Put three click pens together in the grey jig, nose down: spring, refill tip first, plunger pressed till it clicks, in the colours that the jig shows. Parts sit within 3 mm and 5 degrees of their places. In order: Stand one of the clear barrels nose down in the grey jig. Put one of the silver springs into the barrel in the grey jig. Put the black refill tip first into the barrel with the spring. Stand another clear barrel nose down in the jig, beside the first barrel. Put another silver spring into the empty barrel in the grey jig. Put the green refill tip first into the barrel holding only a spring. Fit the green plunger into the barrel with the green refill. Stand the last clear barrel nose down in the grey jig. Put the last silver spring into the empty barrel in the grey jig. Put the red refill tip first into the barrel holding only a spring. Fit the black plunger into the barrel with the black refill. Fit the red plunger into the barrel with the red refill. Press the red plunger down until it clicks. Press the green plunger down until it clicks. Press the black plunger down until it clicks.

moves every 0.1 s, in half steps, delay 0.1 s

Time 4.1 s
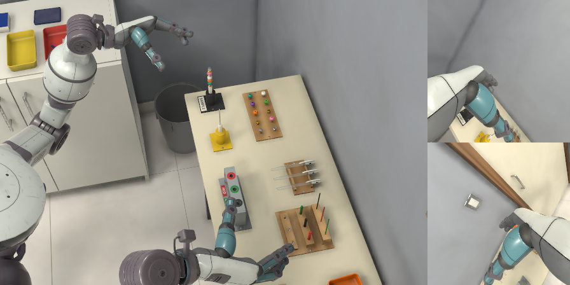C554 R508755377543527586574544449119t521486652i530630654m506630655e469791251 L457783531582533454453496412108t521514652i527370653m506400649e347868524

Lm502517463
hold
Lm500500495
Lm500500498
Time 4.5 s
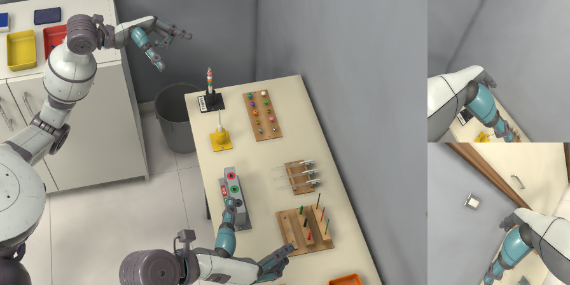C554 R508755377543527586574544449119t521486652i530630654m506630655e469791251 L457783531582533454453496412083t521514652i522374654m509446595e347868524

Ri499500500m500497500
Ri497500500m500476497
Ri494500499m501442479
Ri493500499m502433450
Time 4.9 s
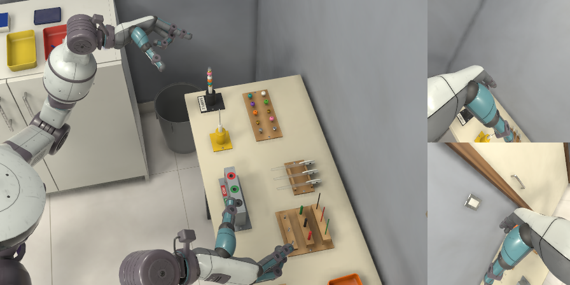C554 R508755377543527586574544449115t521486652i528629654m506613653e469791251 L457783531582533454453496412083t521514652i522374654m508446593e347868524

Rm502454446
Rm502483463
hold
Rm500499495
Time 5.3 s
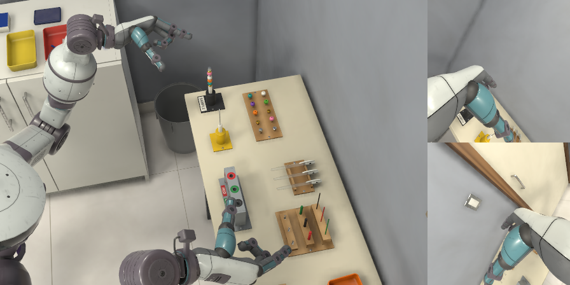C554 R508755377543527586574544449085t521486652i522629653m508554595e469791251 L457783531582533454453496412083t521514652i522374654m508446593e347868524

Rm500500498
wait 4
R498502499504500505500t500502501i500491502 L507496499505500498500t500498501i499502501
R496506495509498509500t500505501i500487502 L517492498512500495500t500495501i499506500
R493510492518496517500t500508501i500486501 L531484496526500489500t500492501i500509500
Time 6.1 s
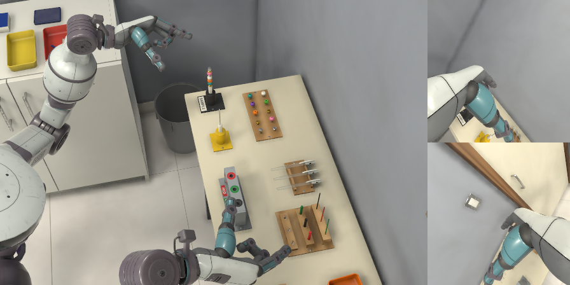C554 R508755377543526586573546450082t521487652i522624654m508554593e468791250 L458783531583534455453499412082t521513652i521376654m508446593e348868525

R488516489527494526500t500511501i500489500 L547478493538500484500t500490501i500510500
R485520485536492535500t500512501i500490500 L561472492547500480500t500488501i500510500
R482524483540490540500i500490498 L570468492551500477500i500510500
R482526483542490541500t500505498i500489492 L572468493553500476500t500495499i500510500
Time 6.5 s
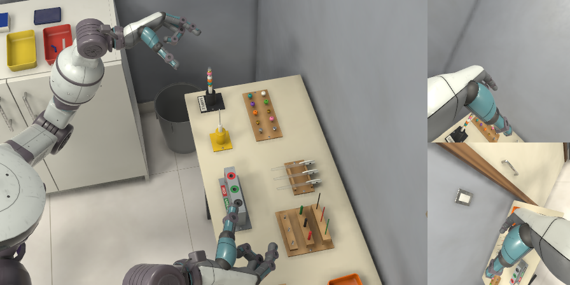C554 R505758375535516592564568464060t522501654i522608654m508554593e458795241 L468778530586536464454528416062t522499654i521389655m508446593e352868525

R479526484544490542500t500506499i501490487e408498430 L572468493556500476500t500494499i500510500
R481526485544490542500t500508500i503491484e401488431 L574468494557500474500t500492499i500511500
R484526487544490542500t500508498i503492489e402478438 L574468494555500473500t500490500i501511500
R489528492542490541500t501510491i502491494e411474450 L574470494554500475500t500489500i501511500
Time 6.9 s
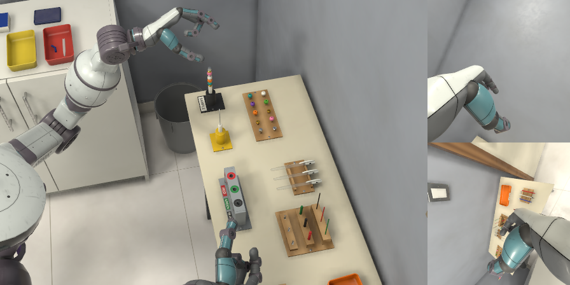C554 R501762373528498596545588489047t522507653i523595641m508554593e445795231 L482772530591534476460561432049t522493653i521401655m508446593e357867525

R495528497542490541500t502512484i501490499e423472461 L574470494556502476500t500489500i501511500
R498526504544490542500t502511483i501490500 L574470494557502474500t500489500i501511500
R505526507544492542500t501510488i501490500 L574470494555500473500t500490500i501511500
R511528513543492543500t500509495i500495500 L575472495554502475500t500490500i501507500
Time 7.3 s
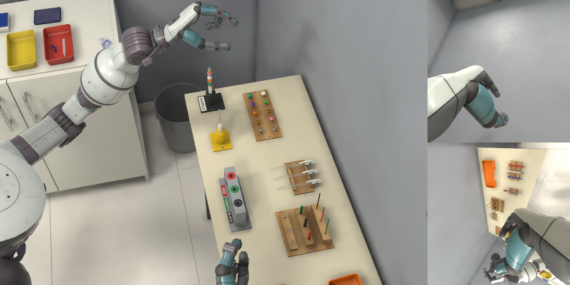C554 R499767372526474593514596523024t524524636i526581636m508554593e428789222 L498764529596524489474591467026t522478653i523417655m509446593e362859530

R518530517541492542500t500509499i500496500 L575474495555502477500t500490500i500505500
R524528522538492539500 L567478497552502480500t500489500i500503500
R527524526534494534500t500507500 L561484496546504482500t500489500
R529524527531496530500t500508500 L556490496544506485500t500498499i501504499m500500499
